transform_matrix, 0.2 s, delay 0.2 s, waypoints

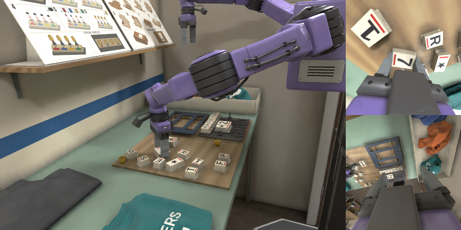R 596 -215 399, 0 0 -100, 0 -100 0, 94. L 524 260 34, 0 0 -100, -75 66 0, 55. Base. Camera 118 952 452, 43 -84 -33, -90 -44 -5
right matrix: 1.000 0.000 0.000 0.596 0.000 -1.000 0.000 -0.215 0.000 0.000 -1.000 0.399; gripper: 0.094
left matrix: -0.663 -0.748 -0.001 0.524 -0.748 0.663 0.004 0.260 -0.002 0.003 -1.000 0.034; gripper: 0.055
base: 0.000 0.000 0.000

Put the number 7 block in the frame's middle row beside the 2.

right matrix: 1.000 0.000 0.000 0.597 0.000 -1.000 0.000 -0.215 0.000 0.000 -1.000 0.399
left matrix: -0.663 -0.748 0.000 0.524 -0.748 0.663 0.003 0.260 -0.003 0.002 -1.000 0.065; gripper: 0.046
